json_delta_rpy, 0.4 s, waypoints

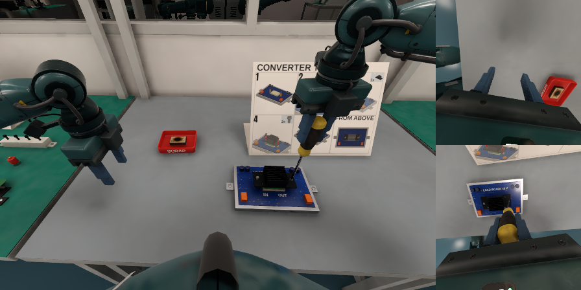R 406 -202 1002, 0 -1 -100, 11 -99 1, 29. L 381 245 921, 0 0 -100, 100 -4 0, 56. Base. Head 0 43. Camera 111 0 1249, 73 0 -68, 0 -100 0

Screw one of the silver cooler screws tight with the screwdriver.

{"right": {"position": {"x": 0.9, "y": -1.5, "z": -5.0}, "rotation": {"roll": 0.0, "pitch": -0.3, "yaw": -54.0}, "grip": 0.00}, "left": {"position": {"x": 0.6, "y": -0.5, "z": -0.1}, "rotation": {"roll": 0.0, "pitch": 0.1, "yaw": 0.0}}}
